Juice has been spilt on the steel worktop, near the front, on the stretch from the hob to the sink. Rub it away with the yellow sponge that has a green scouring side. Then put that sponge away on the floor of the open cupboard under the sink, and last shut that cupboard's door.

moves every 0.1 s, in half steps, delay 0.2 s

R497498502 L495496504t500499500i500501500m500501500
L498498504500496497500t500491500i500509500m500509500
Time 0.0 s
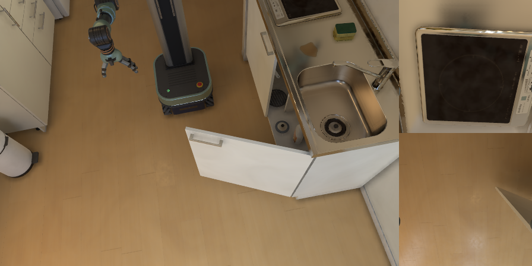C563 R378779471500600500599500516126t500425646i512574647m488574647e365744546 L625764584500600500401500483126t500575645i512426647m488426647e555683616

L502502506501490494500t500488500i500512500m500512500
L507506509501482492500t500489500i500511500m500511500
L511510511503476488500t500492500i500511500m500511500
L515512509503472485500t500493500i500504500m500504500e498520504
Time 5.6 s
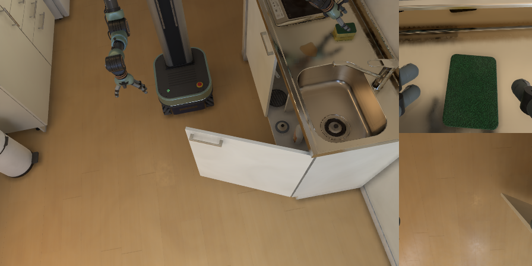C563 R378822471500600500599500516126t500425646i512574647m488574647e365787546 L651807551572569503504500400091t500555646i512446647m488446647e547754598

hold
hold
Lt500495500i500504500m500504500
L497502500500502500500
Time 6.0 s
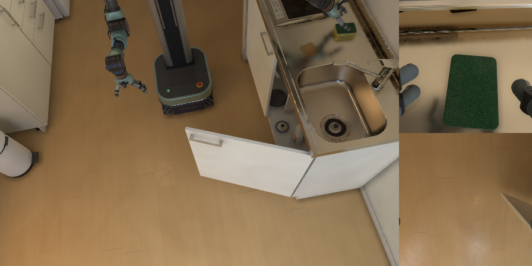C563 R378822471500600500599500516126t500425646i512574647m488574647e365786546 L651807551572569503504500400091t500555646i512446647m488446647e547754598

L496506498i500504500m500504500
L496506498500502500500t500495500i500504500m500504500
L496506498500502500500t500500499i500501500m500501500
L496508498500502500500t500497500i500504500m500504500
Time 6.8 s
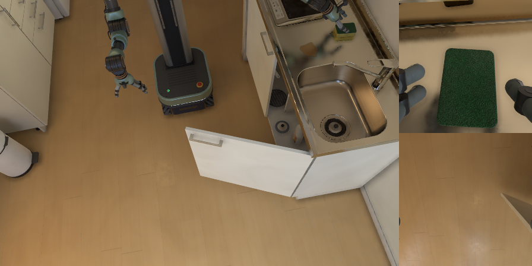C563 R378822471500600500599500516126t500425646i512574647m488574647e365787546 L651811549572570501502500400079t500549646i512452647m488452647e546755595

L497506500500502500500
L497508500
L496510501
L496508501
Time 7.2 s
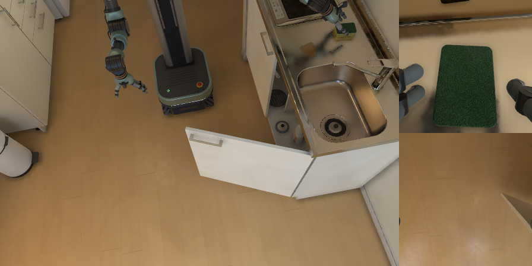C563 R378822471500600500599500516126t500425646i512574647m488574647e365787546 L651813549572570500500500400082t500550646i512451647m488451647e545755594

L497506502
L497506502
L497508502
L497508502
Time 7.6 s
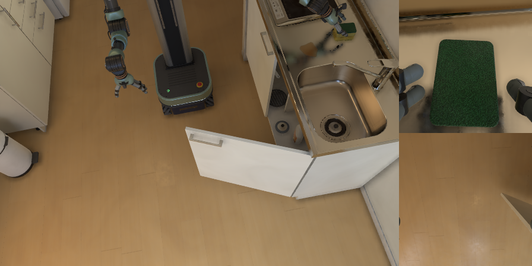C563 R378822471500600500599500516126t500425646i512574647m488574647e365787546 L651815548572570500500500400082t500550645i512451647m488451647e544756592

L497506502
L497506502
L497506502
L497504502
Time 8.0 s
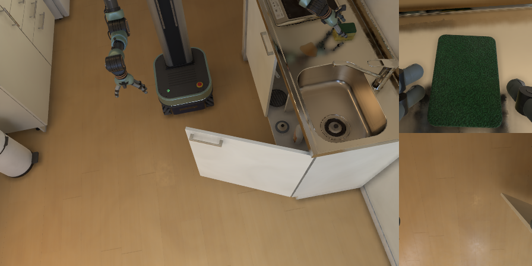C563 R378822471500600500599500516126t500425646i512574647m488574647e365787546 L651818549572570500500500400082t500550645i512451647m488451647e544756591

L497504502
L497504502
L497504502
L497496502
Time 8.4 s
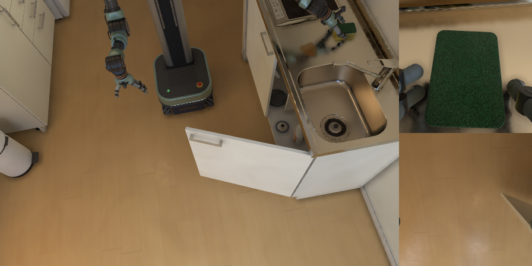C563 R378822471500600500599500516126t500425646i512574647m488574647e365787546 L651819548572570500500500400082t500550645i512451647m488451647e543756589

hold
hold
hold
hold
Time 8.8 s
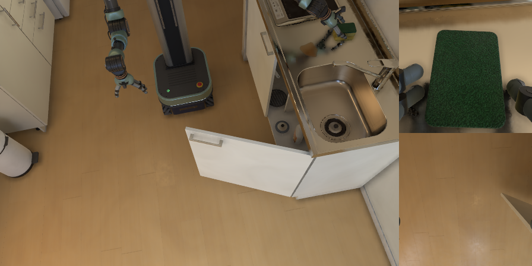C563 R378822471500600500599500516126t500425646i512574647m488574647e365787546 L651819548572570500500501400082t500550645i512451647m488451647e543756588

hold
L495492504499500498500t500493500i500506500m500506500
L495490504t500488500i500511500m500512500
L495492504499500498500t500489500i500511500
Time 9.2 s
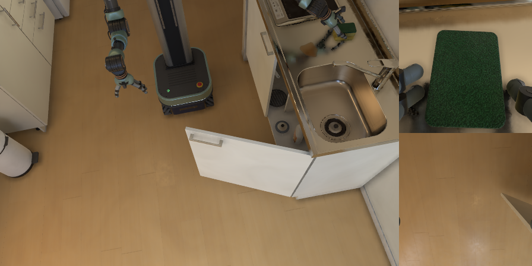C563 R378822471500600500599500517126t500425646i512574647m488574647e365787546 L651819548572570500500500400082t500550645i512451647m488451647e543756588

Lt500492500i500512500m500512500
Lt500489500i500512500m500512500
Lt500489500i500512500m500512500
Lt500488500i500506500m500507500
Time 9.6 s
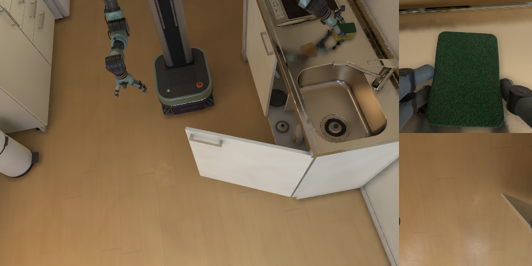C563 R378822471500600500599500516126t500425646i512574647m488574647e365787546 L651819549572569500500500400058t500539646i512464647m488463647e544757591

Lt500502499i500506499m500506499
Li500506499m500507499
hold
hold
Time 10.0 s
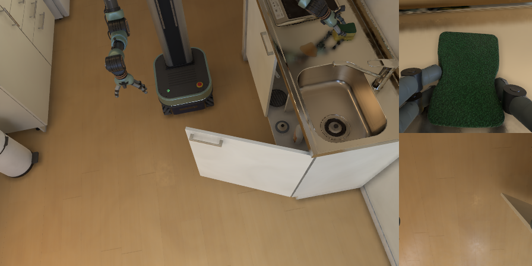C563 R378822471500600500599500516126t500425646i512574647m488574647e365787546 L651819549572569500500500400050t500536646i512470647m488468647e544757591

Lt500493499m500504499
Lt500487498i500507498m500507498
Lt500483497i500510497m500510497
Lt500485497i500510497m500510497
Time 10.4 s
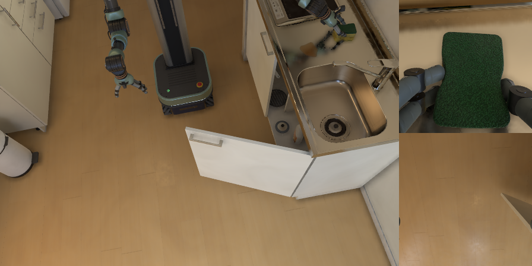C563 R378822471500600500599500516126t500425646i512574647m488574647e365787546 L651819549572569500500500400050t500539645i512472647m488471647e544757591

Lt500487498i500509498m500510498
L495494504t500488498i500509498m500510498
L494492505m500510498
Lt500489498i500509498m500510498
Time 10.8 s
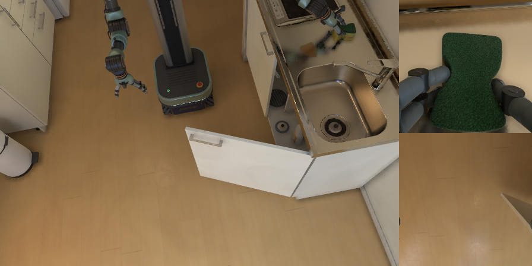C563 R378822471500600500599500516126t500425646i512574647m488574647e365787546 L651819548572569500500500400036t500529644i512478645m488475646e544757591

Lm500510498
hold
Lt500492498i500507499
R498496501 Lt500494499i500504500m500506499
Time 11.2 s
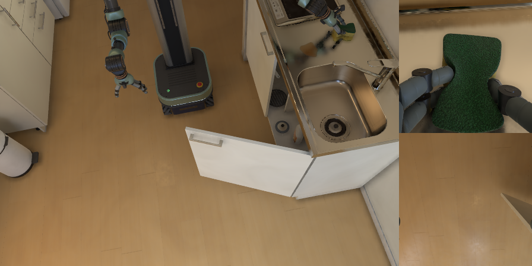C563 R378822471500600500599500517126t500425646i512574647m488574647e365787546 L650818549572569500500500400030t500527644i512481645m488478646e544757592

R498486501e502488499 L497486502t500496500i500503500m500505500e499488496
R498470501e502470499 L497468502t500497500m500504500e499472496
R497456502e500458497 L497452502t500497499i500503499e500460500
R497452502e500456497 L495448504t500497499i500502500m500504499e501458502
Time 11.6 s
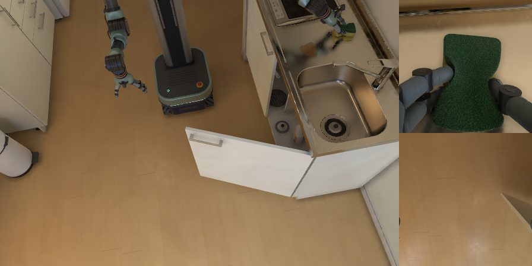C563 R378820471500600500599500516126t500425646i512574647m488574647e365786546 L650816549572569500500500400033t500529645i512480646m488477647e544757592

R497452502e502456496 L497450502e500458500
R498460501e502458499 L497456502e498458494
R498478501e501468502 L497474502t500494499i500504499m500505499e496468488
Lt500493499i500505499m500506499
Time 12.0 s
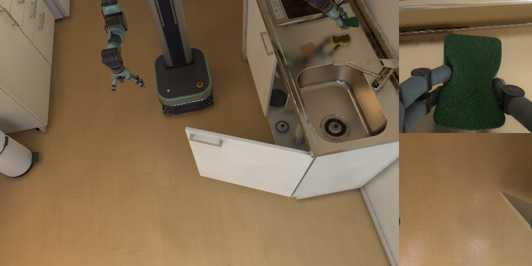C563 R378810471500600500599500516126t500425646i512574647m488574647e365777546 L650806549572569500500500400037t500531646i512478647m488476647e544747593

Li500505498m500507498
hold
hold
Li500504499m500506499
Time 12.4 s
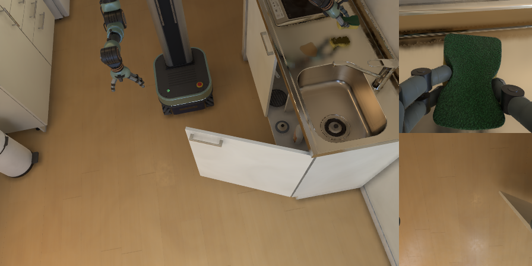C563 R378809471500600500599500516126t500425646i512574647m488574647e365773547 L650805549572569500500500400037t500531646i512479647m488476647e544744592

L496496501499504498500
L495498496500512497500
L489500493502520496500
L483502488501528494500
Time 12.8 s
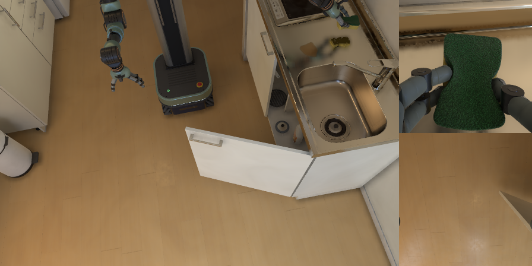C563 R378809471500600500599500517126t500425646i512574647m488574647e365773547 L650805548573569498498499400037t500531646i512479647m488476647e544744593

L474508482499534496500t500494499
L463512478500538497500m500505498
L452514477502538499500
L442518477501538502500
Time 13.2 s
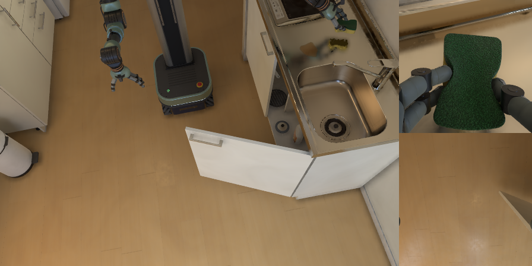C563 R378809471500600500599500516126t500425646i512574647m488574647e365773546 L646807544573567482476501403037t500531646i512479647m488476647e544745602

L431524480501538504500
L422528484499538506500t500493499i500505499m500506499
L423530486499530506500t500492499m500507499
L432532484501518504500
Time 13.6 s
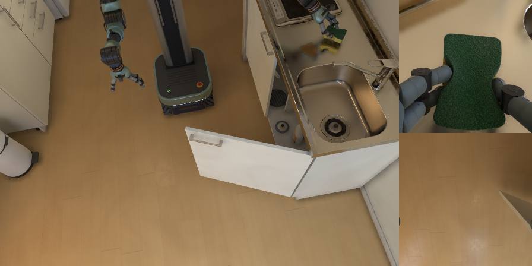C563 R378809471500600500599500516126t500425646i512574647m488574647e365773546 L633812539564568464449501414037t500531646i512479647m488476647e545744614

L439528474501510502500
L449516464t500495499i500504499m500505499
L453506453t500496499i500503499
L456502450m500504499
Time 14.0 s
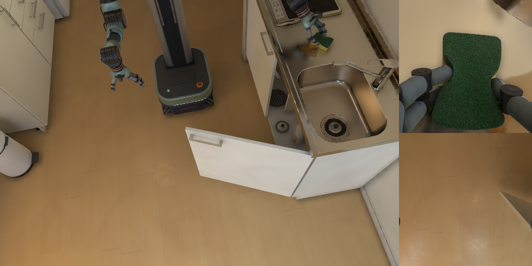C563 R378809471500600500599500516126t500425646i512574647m488574647e365773546 L619818534558569456439501421036t500530646i512479647m488476647e543745619

L457500447500500503500t500497499i500503499
L458500449t500496499
L456498450t500494499i500505499m500506499
L453498453t500490498i500508498m500509498
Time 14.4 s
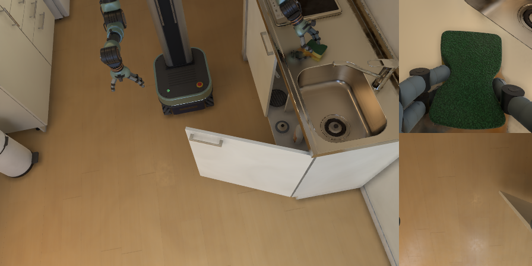C563 R378809471500600500599500516126t500425646i512574647m488574647e365773546 L610819523557570456439500421039t500532646i512477647m488475647e539752615

L461500479t500488497i500509497m500510497
L475498517i500509498
L498498547t500492498i500507498m500508498
L524500557t500494499i500505499m500506499
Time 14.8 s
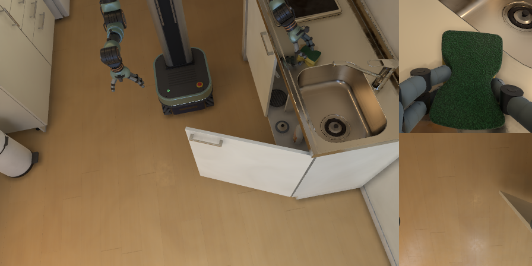C563 R378809471500600500599500516126t500425646i512574647m488574647e365773546 L601819515557570456439500421035t500529645i512478646m488477647e535758610

L538500559t500495499i500504499m500504499
L541500557t500496499i500503499
L541498557m500503499
L540498555m500504499
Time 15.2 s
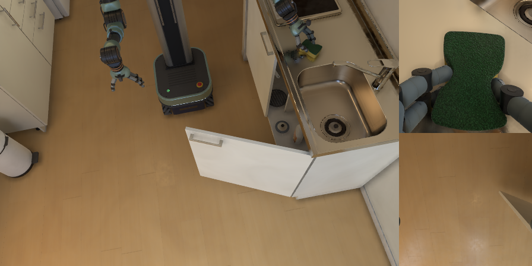C563 R378809471500600500599500516126t500425646i512574647m488574647e365773546 L608819528557570456439500421035t500531645i512479646m488477647e541749620

L525498552t500492499i500505499m500506499
L495498542t500489498i500507498m500508498
L469498516i500508498
L457498480i500507498
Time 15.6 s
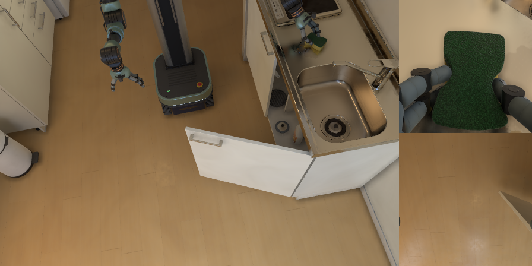C563 R378809471500600500599500517126t500425646i512574647m488574647e365773546 L613819537557570456439500421036t500531645i512479647m488477647e544742624

L453498456t500493499i500506499m500506499
L454498444t500495499i500504499m500505499
L456498443t500497500m500504499
L454498444i500503500m500504499
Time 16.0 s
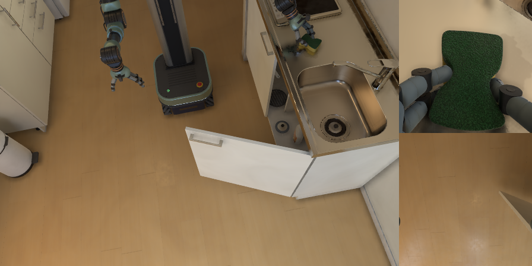C563 R378809471500600500599500517126t500425646i512574647m488574647e365773546 L605819533557570456439500421034t500529645i512479647m488477647e544743625

L459498451t500497500m500504499
L467498460t500497499i500503499m500504499
L476498473
L486498485
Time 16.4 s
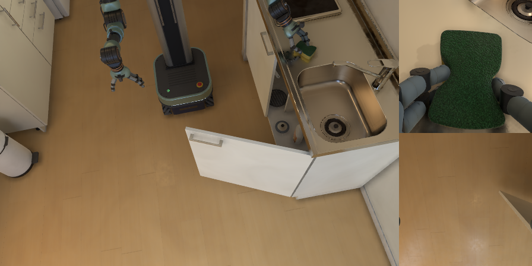C563 R378809471500600500599500516126t500425646i512574647m488574647e365773546 L597819522557570456439500421038t500531646i512477648m488475647e538753620

Lt500493499i500506499m500506499
Lt500490498i500509498m500509498
Lt500487497i500511497m500511497
L494488495i500509497
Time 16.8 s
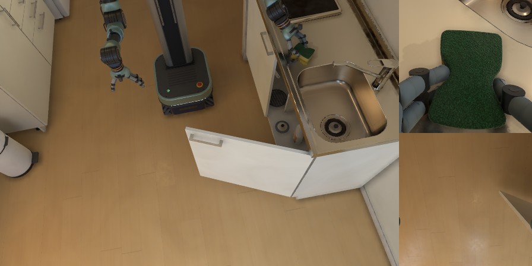C563 R378809471500600500599500516126t500425646i512574647m488574647e365773546 L595819520557570456439500421039t500532646i512477647m488475647e536756618

L489472489t500492498i500507498m500508498
L481464472499500498500t500495499i500504499m500505499
L468472449498498497500t500496500m500504499
L453486433t500497500i500502500m500504499
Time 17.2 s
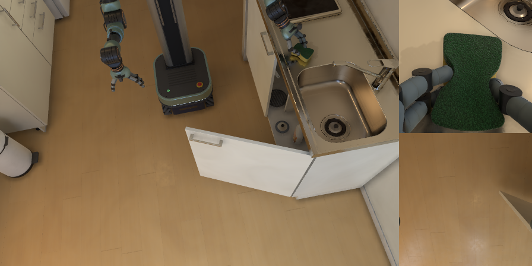C563 R378809471500600500599500516126t500425646i512574647m488574647e365773546 L594816518557570456439500421033t500529645i512480646m488477647e536756617

L447498425t500497499m500504499
L441502421m500504499
L439500421500502500500t500496499i500502499m500504499
L436496423498504501500t500494499i500504499m500505499
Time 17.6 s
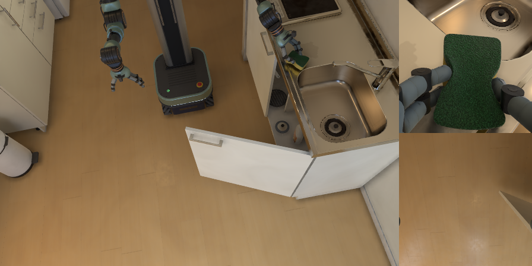C563 R378809471500600500599500517126t500425646i512574647m488574647e365773546 L584814503558569456440500420038t500532646i512478647m488476647e528765607

L431492424498506501500t500491498i500506498m500507498
L430486426500508500500t500489498i500508498m500509498
L432482429502508499500
L434480435500506500500i500506498m500508498
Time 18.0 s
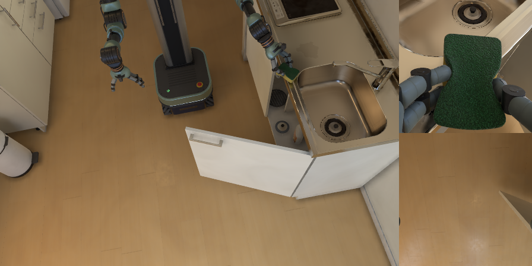C563 R378809471500600500599500516126t500425646i512574647m488574647e365773547 L570814485556569454437499422037t500532646i512478647m488476647e516772591

L439478444500506500500t500493499i500504499m500506499
L453480458500506500500t500495499i500503499m500505499
L465484469500506500500t500496499i500502499m500504499
L479490483t500497499m500504499
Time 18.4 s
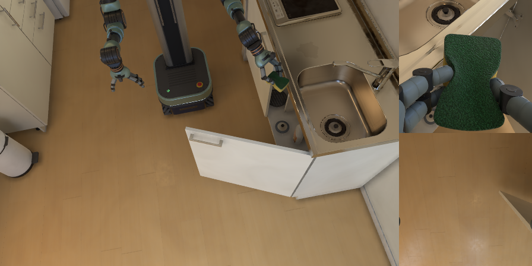C563 R378809471500600500599500516126t500425646i512574647m488574647e365773547 L556810471554569452433500426034t500530646i512480647m488477647e505773578

L491494495i500502499
Lm500504499
Lt500492499i500505499m500506498
Lt500490498i500507498m500508498
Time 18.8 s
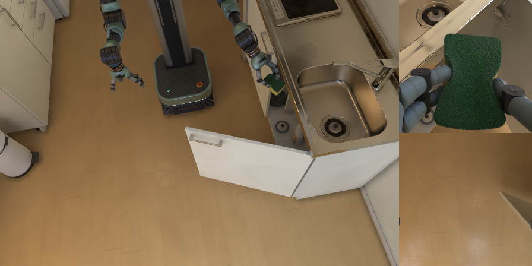C563 R378809471500600500599500517126t500425646i512574647m488574647e365773547 L553808468553569451432500427038t500532646i512478647m488476647e502772574

Lt500489498i500508498m500509498
hold
L501498502t500493498i500505499m500507498
Lt500495499i500503499m500505499
